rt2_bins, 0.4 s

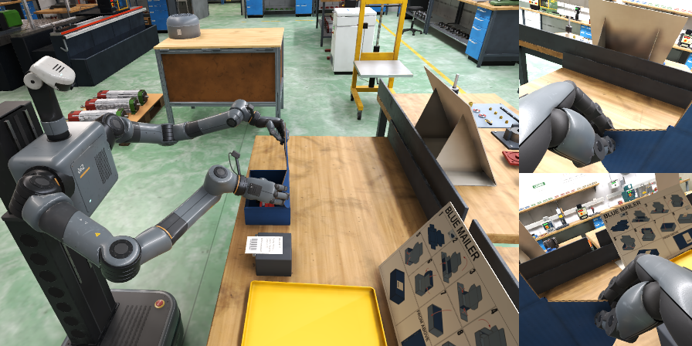R 731 18 191, 56 63 -54, 78 -62 8, 0, tips 16 40 122, 24 52 125, 6 59 123, -13 54 121. L 732 373 196, 48 -58 -66, -81 -59 -6, 0, tips 16 -42 122, 24 -54 125, 6 -59 124, -13 -50 121. Base. Camera 740 -913 843, -7 84 -53, 100 6 -4

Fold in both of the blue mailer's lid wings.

0 112 152 128 116 116 90 255 128 127 129 128 127 128 128 128 128 128 128 128 111 110 127 137 117 158 254 128 128 128 128 130 127 128 129 127 128 128 128 128 128 128
